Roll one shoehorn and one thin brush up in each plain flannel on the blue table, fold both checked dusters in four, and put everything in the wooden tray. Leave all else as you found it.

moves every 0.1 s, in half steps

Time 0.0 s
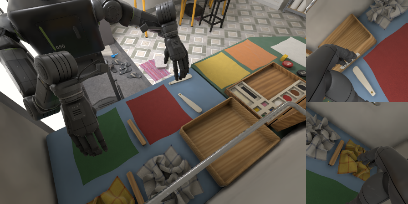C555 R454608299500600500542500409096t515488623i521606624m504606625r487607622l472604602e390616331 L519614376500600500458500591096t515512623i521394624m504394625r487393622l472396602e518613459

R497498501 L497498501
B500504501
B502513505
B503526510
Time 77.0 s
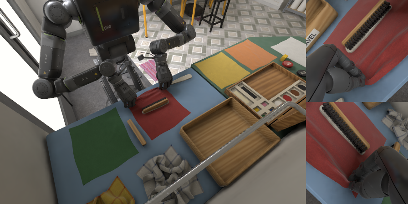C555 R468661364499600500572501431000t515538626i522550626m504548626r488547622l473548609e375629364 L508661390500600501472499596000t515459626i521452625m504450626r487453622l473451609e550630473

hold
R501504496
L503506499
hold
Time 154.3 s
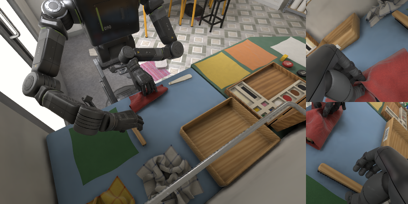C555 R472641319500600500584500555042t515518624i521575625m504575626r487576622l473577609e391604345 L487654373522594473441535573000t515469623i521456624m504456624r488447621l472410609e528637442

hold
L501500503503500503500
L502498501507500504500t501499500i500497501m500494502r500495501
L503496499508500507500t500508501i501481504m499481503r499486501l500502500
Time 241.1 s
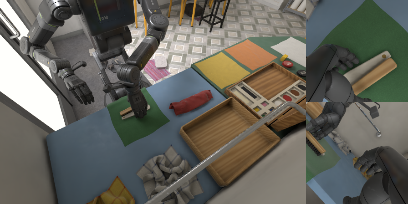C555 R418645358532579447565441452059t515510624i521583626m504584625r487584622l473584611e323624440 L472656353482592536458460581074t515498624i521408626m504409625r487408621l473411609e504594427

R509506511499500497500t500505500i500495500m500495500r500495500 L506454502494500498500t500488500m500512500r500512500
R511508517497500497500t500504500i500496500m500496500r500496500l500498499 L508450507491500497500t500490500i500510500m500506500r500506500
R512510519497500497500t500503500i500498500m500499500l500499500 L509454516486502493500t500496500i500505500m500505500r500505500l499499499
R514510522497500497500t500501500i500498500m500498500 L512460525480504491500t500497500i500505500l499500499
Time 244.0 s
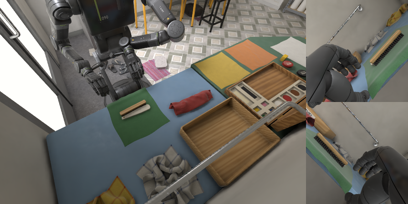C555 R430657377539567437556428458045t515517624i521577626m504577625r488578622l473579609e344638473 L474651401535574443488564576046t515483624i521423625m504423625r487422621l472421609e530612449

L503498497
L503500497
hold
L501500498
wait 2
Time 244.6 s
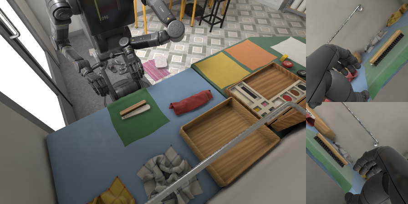C555 R431657377539567437556428458045t515517624i521577626m504577625r488578622l473579609e344638473 L474651400535574443488564576046t515483624i521423625m504423625r487422621l472421609e530612449

R505506498t500497500i500502500m500503500r500503500l500503500 L501510498498500499500t500503500i500497500m500497500r500497500l500497500
R508512496499502497500t500496500i500503500m500504500r500504500l500504500 L501520498494498500500t500504500i500496500m500496500r500496500l500496500e494526513
R513518494499502496500i500503500m500504500 L501528496492496499500e492542523
R516520491499502496500 L502532494490496499500e492550531
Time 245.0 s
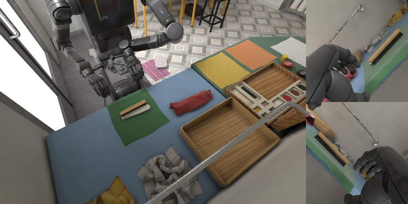C555 R432659377539566436554427458052t515514624i521580626m504580625r487581622l473583609e347640474 L473654400536572441487567573052t515486624i521420625m504420625r487419621l472417609e529616451

R517520489499502497500 L503534492490496499500e491548533
R517520489499504497500 L503532491490496499500e491544533
R517516489499502497500 L504528489492496499500e491534526
R515516486501502496500 L505526487492498499500e491526520
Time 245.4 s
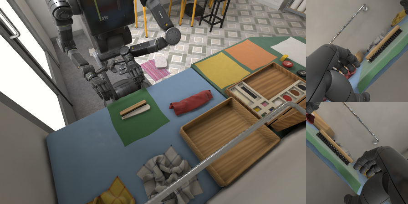C555 R435664374539565435552426458053t515513624i521580626m504581625r487581622l473583609e352643473 L474661398539567437486572568053t515487624i521419625m504419625r487419621l472417609e527625457

R514512484 L505522485494498500500e492520516
R514510484 L507518486494498500500e495518515
R514506484 L507514486e497514516
R515502480 L508510484e498512512
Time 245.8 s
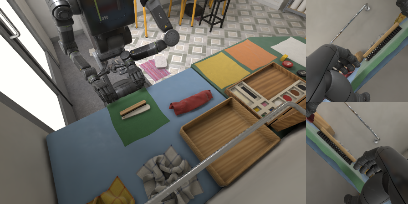C555 R438666371540565435551425457053t515513624i521580626m504581625r487581622l473583609e355645471 L475665395540565435485575565053t515487624i521419625m504419625r487419621l472417609e526629461

R516502478 L509508480
R519502477 L512506477
R519500475498500499500 L514502471
R517502476 L517502470
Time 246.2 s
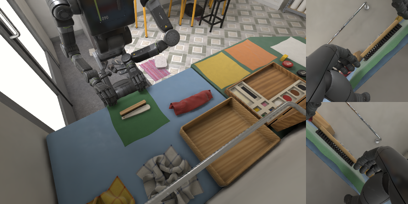C555 R441666367540564435551425457053t515513624i521580626m504581625r487581622l473583609e358648466 L477666390540565435485575565053t515487624i521419625m504419625r487419621l472417609e526629461

R513500481 L515502474
R508496488 L511500480
R504486493 L506488487
R503478497 L504478493e505486491
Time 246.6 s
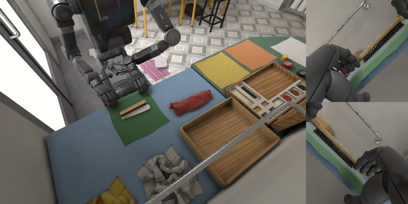C555 R443665364540564435550425457053t515513624i521580626m504581625r487581622l473583609e359649463 L479666386540565435485575565053t515487624i521419625m504419625r487419621l472417609e527628460

R503474499 L503474497
R502476501 L502478501
R499482502 L501482503
R499488502 L499486502t500498500
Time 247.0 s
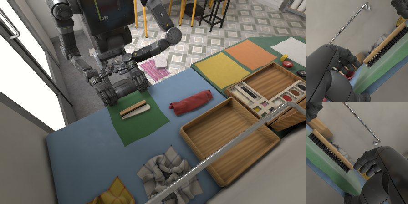C555 R443661364540564435550425457053t515512624i521580626m504581625r487581622l473583609e359649462 L480661386540565435485575565054t515488625i521419625m504419625r487419621l472417609e528626459

L500492500t500499500
R500498500
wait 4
R503500499
hold
hold
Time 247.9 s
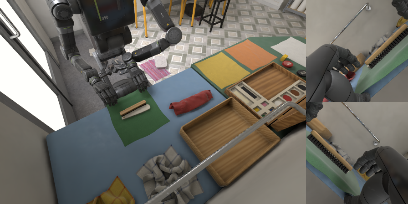C555 R443660364540564434550425457053t515512624i521580626m504581625r487581622l473583609e358649462 L479660386540565435485575565054t515487625i521419625m504419625r487419621l472417609e528626459

hold
R499500502t500507500i500494500m500494500r500494500l500494500 L501500503t500494500i500506500m500505500r500506500l500505500
R497502503t500512500i500489500m500489500r500489500l500489500 L501502504t500489500i500511500m500511500r500511500l500510500
R497502503t500505500i500498500m500499500r500494500l500494500 L500502506t500498500i500501500m500501500r500506500l500505500
R497502503t501508499i500497499m500499499r500494500l500495500 L501502504t500493499i500502500m500501500r500505500l500505500
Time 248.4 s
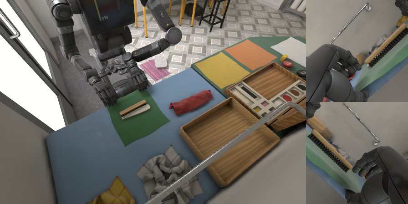C555 R442661364540564435550425457040t515519625i521574626m504575625r487573622l473575609e358649463 L479661387540565435485575565042t515482625i521425625m504425625r487427622l472424610e528626460

R497502501t501508498i500497499m500499499r500495500l500496500 L501504504t500491498i500503499m500501499r500504500l500504500
R497504501t500509498 L501504504
Rt500505499 L501502503m500503500
Rt500503500m500498500l500498500 Lt500497500i500502500m500502500r500502500l500502500
Rt500502500i500499500r500499500 Lt500497500
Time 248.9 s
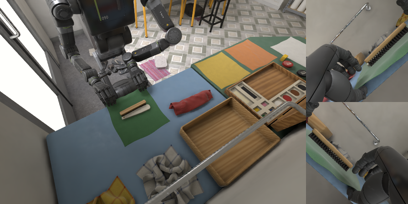C555 R442662365540564434550425457029t516527623i521570625m504572625r488568622l473570609e357648463 L479661387540565435485575565030t516474623i521430625m504428625r487432622l472429610e528626460

Ri500499500 Li500502500m500502500r500502500l500502500
Rt500503500i500498500m500499500r500499500l500499500 Lt500497500m500502500r500502500l500502500
Rm500498500r500499500l500498500 Lt500496500i500502500m500502500r500502500
R500498500t500503500r500498500 Li500502500m500502500r500502500l501502500
R500500500t500504499i500498500 L502500501t500496499
R500500500m500499500r500498500l500498500 L501500503t500495499i500502500m500502500r500502500l500502500
